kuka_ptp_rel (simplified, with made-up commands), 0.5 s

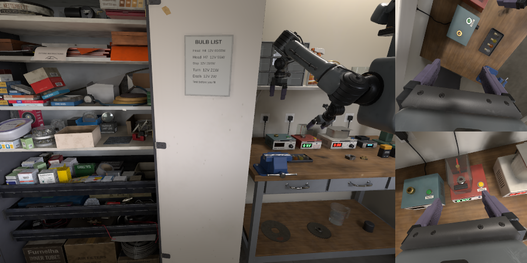R joints 100 12 -117 107 -67 -41 4, 548 -35 68, 70 0 -72, 0 -100 0, 94. L joints 131 29 -128 82 -73 35 -116, 584 251 275, 10 -6 -99, -96 -28 -8, 94. Torso joints 550. Base. Camera -689 889 434, 95 -8 -30, -8 -100 1

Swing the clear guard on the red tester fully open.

R: PTP_REL {A1 -2.66, A2 -0.63, A3 -3.16, A4 -6.90, A5 8.24, A6 -0.13, A7 -7.73}
L: PTP_REL {A1 -0.12, A2 0.06, A3 0.01, A4 0.08, A5 0.11, A6 -0.14, A7 0.08}
SET_torso({t1 1.4})
